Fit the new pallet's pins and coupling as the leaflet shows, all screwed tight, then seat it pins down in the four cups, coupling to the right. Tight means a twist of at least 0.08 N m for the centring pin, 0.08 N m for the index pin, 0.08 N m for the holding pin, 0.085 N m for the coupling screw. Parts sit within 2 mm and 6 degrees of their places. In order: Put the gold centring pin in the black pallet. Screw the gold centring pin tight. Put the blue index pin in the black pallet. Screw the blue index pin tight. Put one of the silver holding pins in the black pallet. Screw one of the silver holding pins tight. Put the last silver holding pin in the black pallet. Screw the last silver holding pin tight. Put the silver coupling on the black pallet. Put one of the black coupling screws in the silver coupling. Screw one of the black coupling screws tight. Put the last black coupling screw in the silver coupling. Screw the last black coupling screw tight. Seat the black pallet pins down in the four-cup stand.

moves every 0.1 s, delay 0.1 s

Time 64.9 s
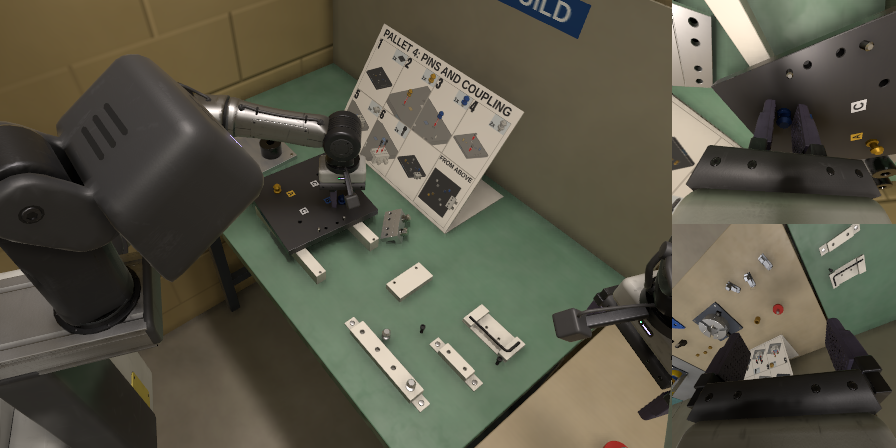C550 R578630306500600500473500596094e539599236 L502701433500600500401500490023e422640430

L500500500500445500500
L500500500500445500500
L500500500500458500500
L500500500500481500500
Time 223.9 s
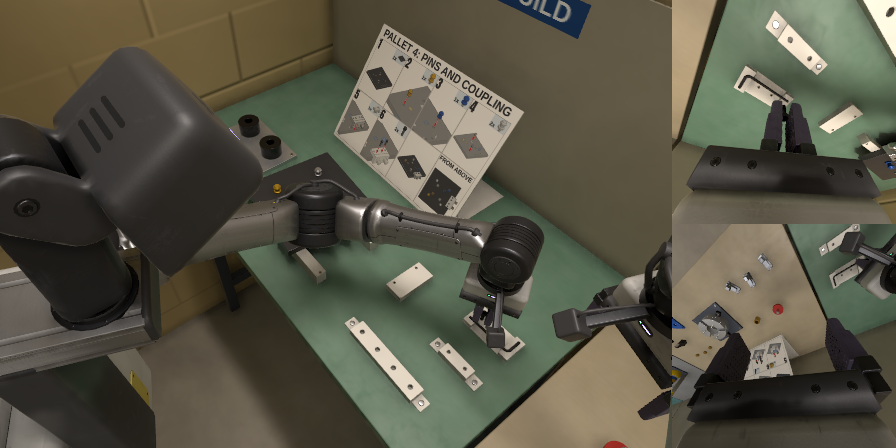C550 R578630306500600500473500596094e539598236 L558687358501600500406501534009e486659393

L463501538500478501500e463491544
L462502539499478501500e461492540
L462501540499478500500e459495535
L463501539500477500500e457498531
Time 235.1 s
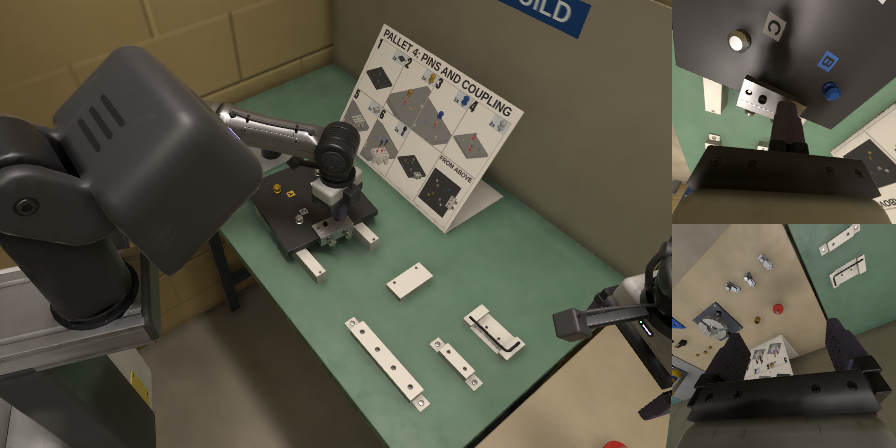C550 R579630306500600500473500596094e539598236 L499696418500600500558501581000e419642429

L500500500500445500500
L500500500500444500500
L500500500500444500500
L500500500500445500500
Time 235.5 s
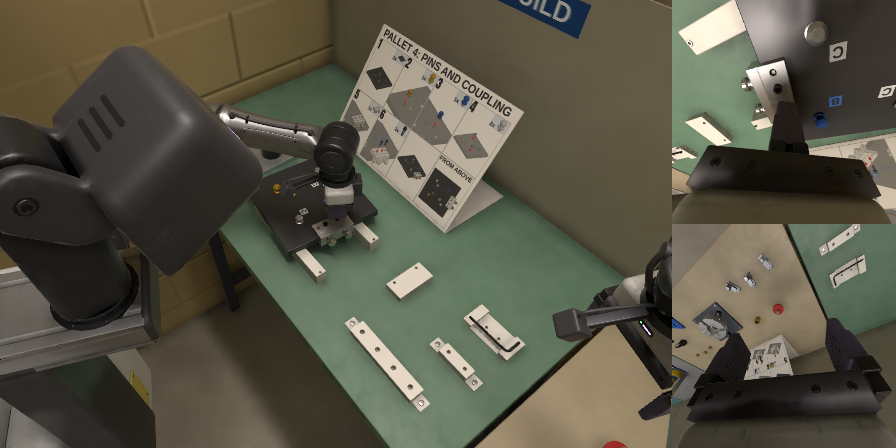C550 R578630306500600500473500596094e539598236 L499696418500600500469500595000e419643429

L500500500500445500500
L500500500500445500500e501499500
L500500500500445500500
L500500500500444500500
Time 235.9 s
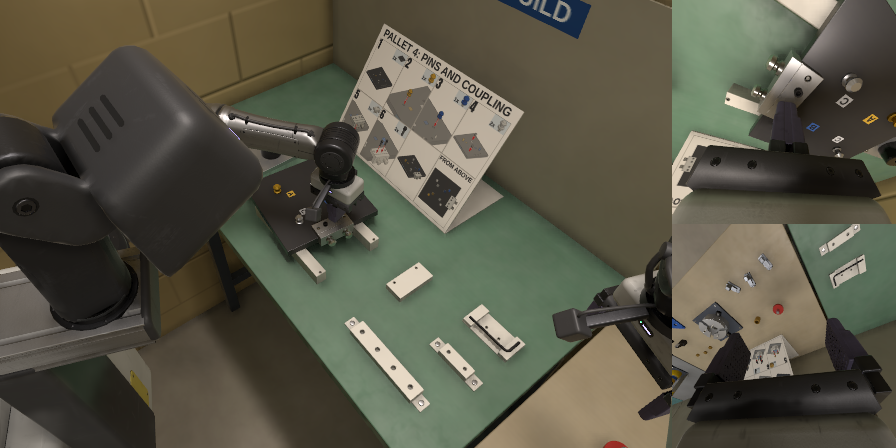C550 R578630306500600500473500596094e539598236 L500696418500600500414500551000e419643429

L500501500500444500500
L500500500500444500500
L500500500500444500500
L500500500500445500500
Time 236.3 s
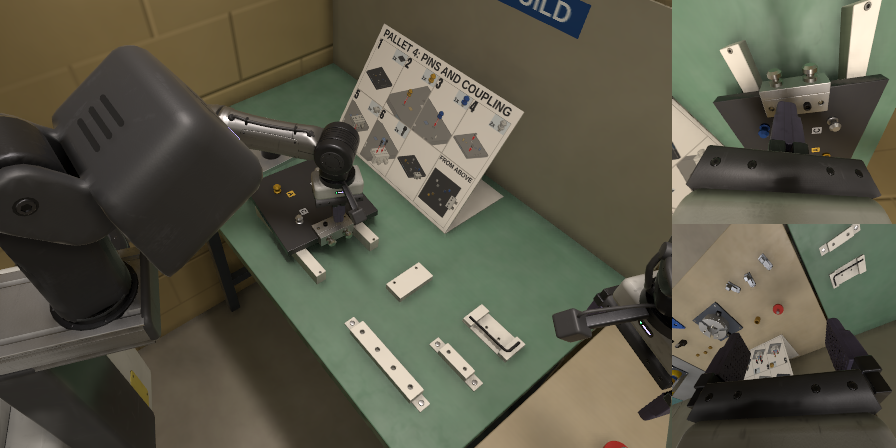C550 R578630306500600500473500596094e539598236 L500696418500600500405500470000e419644429

L500501500500445500500e501500500
L500501500500449500500
L500503500500467500500
L500506499
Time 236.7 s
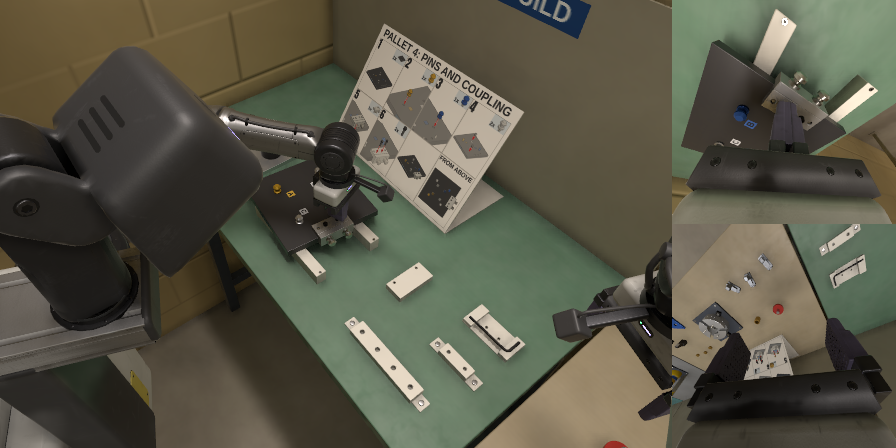C550 R578630306500600500473500596094e539598236 L500696418500600500452500412000e419644429

L500506500
L500505500500504500500
L500506500500524500500
L500506500500547500500
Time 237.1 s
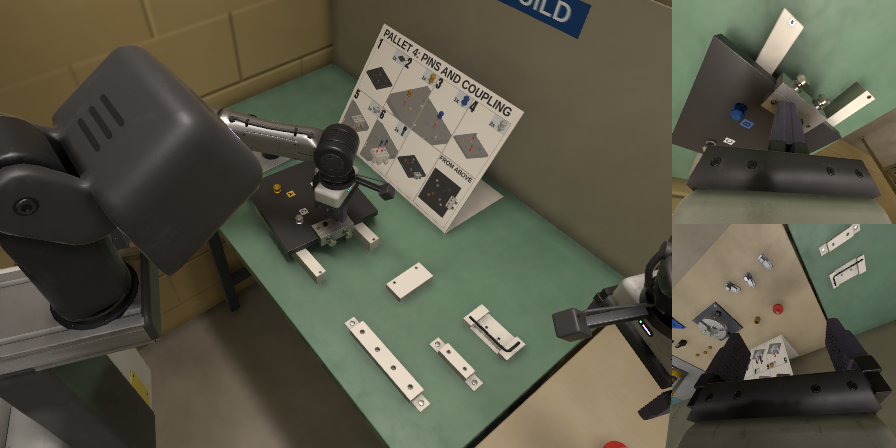C550 R578630306500600500473500596094e539598236 L500697418500600500450500413000e419645429

L500506500500558500500
L500506500500560500500
L500506500500560500500
L500506500500559500500
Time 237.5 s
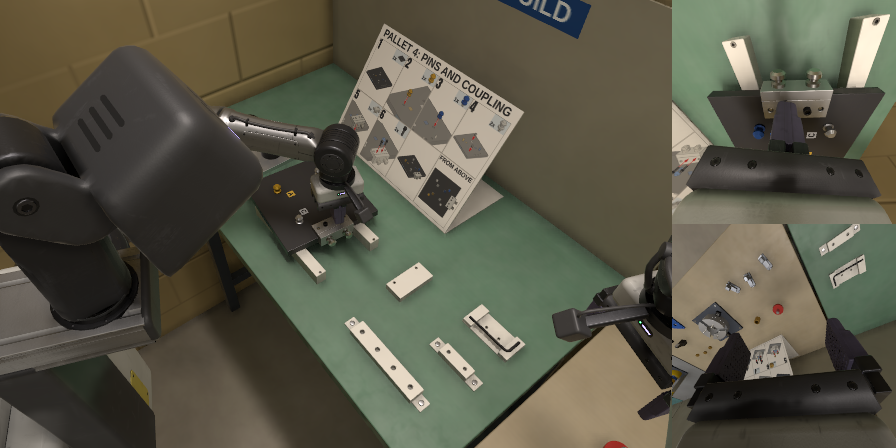C550 R578631306500600500473500596094e539598236 L499697418500600500402500478000e419645429

L500506500500559500500e500496501
L500506500500560500500
L500506500500560500500
L500506500500560500500
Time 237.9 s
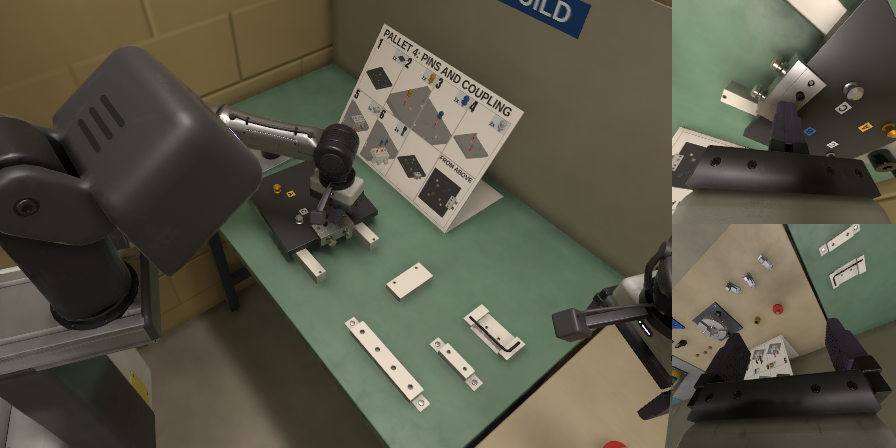C550 R578631306500600500473500596094e539598236 L499697418500600499421500561000e419643429

L501506500500560500500
L501506500500559500500
L501506500500559500500
L501506500500560499500
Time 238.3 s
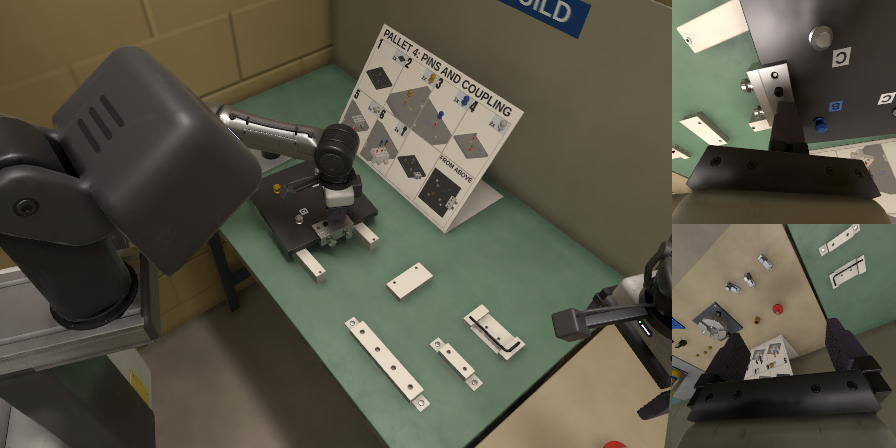C550 R578631306500600500473500596094e539598236 L499697418499600499507501600000e419643429

L501506500500560499500
L501506500500560500500
L501506500500559500500
L501506500500559500500
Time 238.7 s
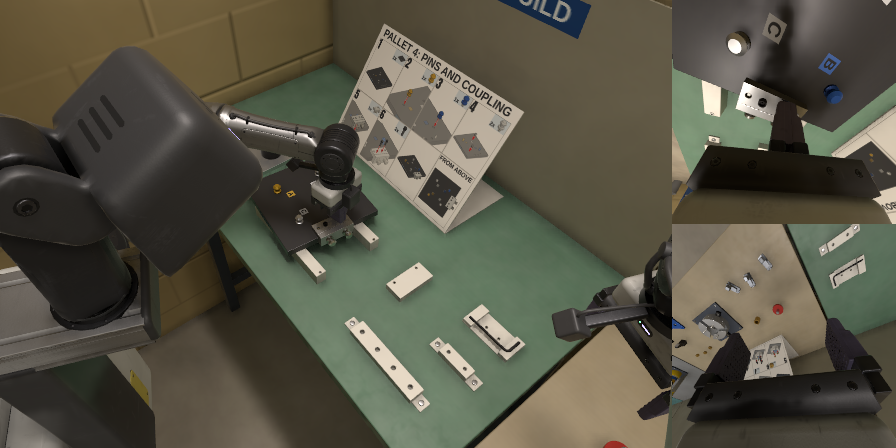C550 R578631306500600500473500596094e539598236 L499697418499600499575501567000e419643429

L501506499500560499500e502498500
L501506499500560499500e500496501
L501506499500560500500
L501506499500560500500
